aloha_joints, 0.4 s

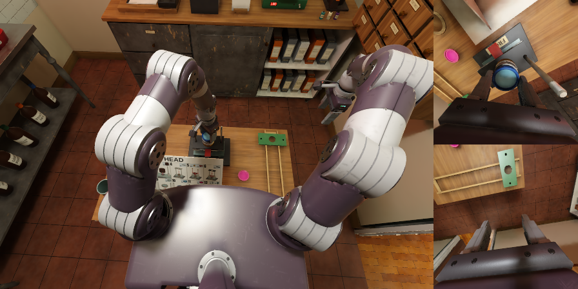R joints 27 31 30 68 0 51 64, 481 -403 312, 0 0 -100, 100 -1 0, 67. L joints -18 36 36 85 0 23 -24, 434 64 186, 0 0 -100, 68 73 0, 55. Torso joints 838. Base. Head 3 63. Camera 7 2 934, 45 2 -89, 5 -100 0
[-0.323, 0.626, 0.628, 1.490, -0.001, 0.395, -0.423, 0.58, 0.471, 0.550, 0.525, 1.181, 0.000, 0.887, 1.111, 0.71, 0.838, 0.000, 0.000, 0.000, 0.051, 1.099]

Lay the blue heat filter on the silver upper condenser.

[-0.323, 0.656, 0.635, 1.473, -0.001, 0.374, -0.422, 0.48, 0.471, 0.550, 0.525, 1.181, 0.000, 0.887, 1.111, 0.71, 0.838, 0.000, 0.000, 0.000, 0.050, 1.097]
